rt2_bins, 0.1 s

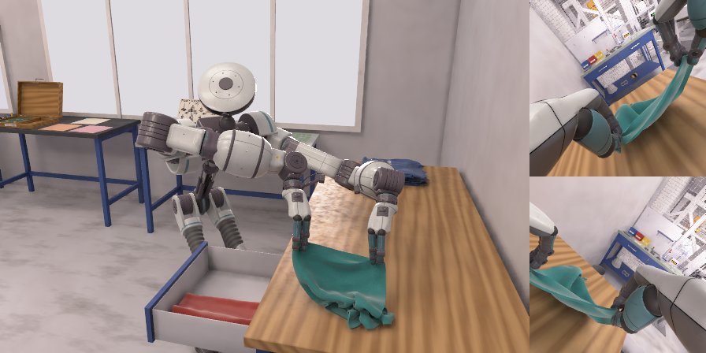R 852 -100 968, 12 -8 -99, 85 -51 14, 0, tips 19 45 154, 30 65 156, 5 65 155. L 981 87 928, 9 -10 -99, -67 73 -14, 0, tips 20 -52 151, 25 -70 154, 6 -65 152. Base. Camera 1837 -827 1587, -81 49 -31, 52 85 0

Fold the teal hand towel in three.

0 129 128 134 128 127 128 255 128 128 128 128 128 128 128 128 128 127 129 136 128 127 134 255 128 128 128 128 128 128 128 128 128 128 128 128
